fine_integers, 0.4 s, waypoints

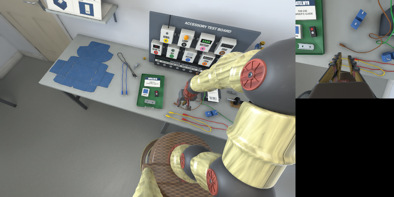R 386 -15 125, 10 0 -100, -1 -100 0, 22. Base. Camera 36 195 914, 43 2 -90, 5 -100 0
38609,-1472,12475,31348,-204,1562,2188,0,0,0

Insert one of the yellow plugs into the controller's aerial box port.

36374,2187,11249,30708,7850,2069,2191,-2,1,0
